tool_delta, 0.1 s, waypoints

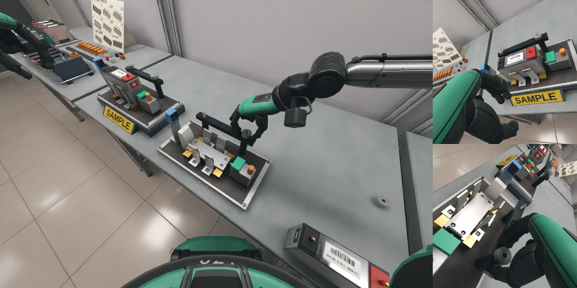R 87 315 286, 0 100 2, -87 -1 49, 35, tips 15 22 124, 23 72 126, 6 72 125, -10 40 66, -22 39 59. L -436 161 359, 0 100 0, -17 0 -98, 36, tips 15 -21 124, 24 -72 125, 7 -72 126, -10 -40 66, -22 -39 59. Base. Head 0 45. Camera 435, 0 79 61, 100 0 0

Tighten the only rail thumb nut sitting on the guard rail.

R498498502497502420501t500500500i500500500m500501500r500500500l501499499 L499500499500500501499t500500500i500500500m500499500r500500500l501500499 B500500500 E502499
